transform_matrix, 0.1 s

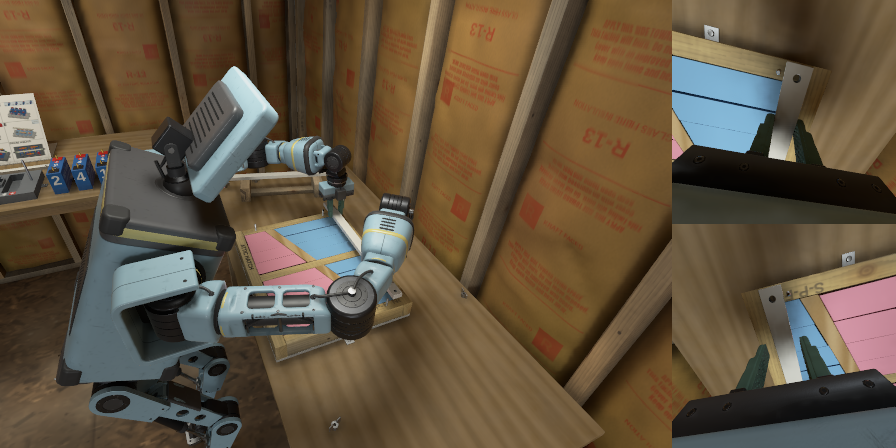R 590 -166 122, 0 0 -100, -100 -1 0, 44. L 585 175 99, 0 0 -100, 100 1 0, 27. Base. Camera 134 -809 843, 34 73 -59, 92 -39 4
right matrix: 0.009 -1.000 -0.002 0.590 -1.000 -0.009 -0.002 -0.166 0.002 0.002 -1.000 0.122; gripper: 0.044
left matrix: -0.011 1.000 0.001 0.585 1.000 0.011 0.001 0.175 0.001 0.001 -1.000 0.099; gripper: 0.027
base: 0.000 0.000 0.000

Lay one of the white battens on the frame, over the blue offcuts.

right matrix: 0.009 -1.000 -0.001 0.589 -1.000 -0.009 -0.002 -0.166 0.002 0.001 -1.000 0.105
left matrix: -0.011 1.000 0.001 0.585 1.000 0.011 -0.003 0.175 -0.003 0.001 -1.000 0.099; gripper: 0.019
